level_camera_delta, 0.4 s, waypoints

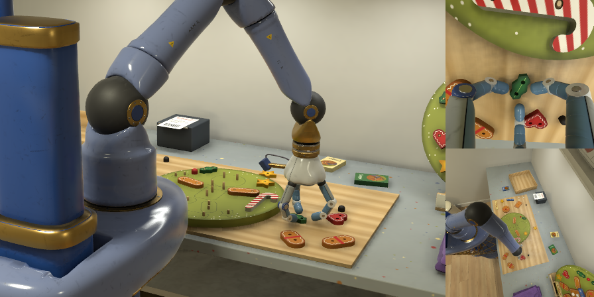R 187 634 1498, 0 100 0, 76 0 65, 39, tips 0 -28 133, 24 14 133, -24 14 133. Base. Camera 650, 0 30 95, 100 -2 0

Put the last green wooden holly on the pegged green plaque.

R500507500500500500499t500500500i500500500m500500500 B500500500
